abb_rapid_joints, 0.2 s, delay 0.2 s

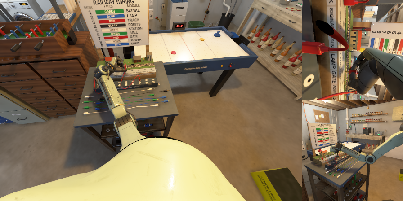R joints -41 40 74 -48 -63 -14, 772 356 96, 59 -58 -56, 76 64 14, 0, tips 20 42 129, 24 67 132, 8 54 75, -14 52 67. Torso joints 548. Base. Camera 101 15 668, 57 12 -81, 20 -98 0
MoveAbsJ [-40.5,39.6,73.7,-48.3,-62.8,-14.0], vmax, fine, tool0;
g_MoveTo 0.0;
Set_thumb [20.2,42.1,128.6];
Set_index [24.3,67.4,131.8];
Set_middle [8.1,54.4,75.1];
Set_ring [-13.5,51.9,66.8];
Set_torso [548.0];
Set_base [0.0,0.0,0.0];

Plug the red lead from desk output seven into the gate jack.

MoveAbsJ [-40.2,40.1,73.1,-46.8,-62.8,-14.0], vmax, fine, tool0;
Set_thumb [23.3,53.6,123.6];
Set_index [26.6,55.4,124.8];
Set_middle [8.2,54.4,75.5];
Set_ring [-13.5,51.6,67.2];
Set_base [-0.1,0.0,0.0];
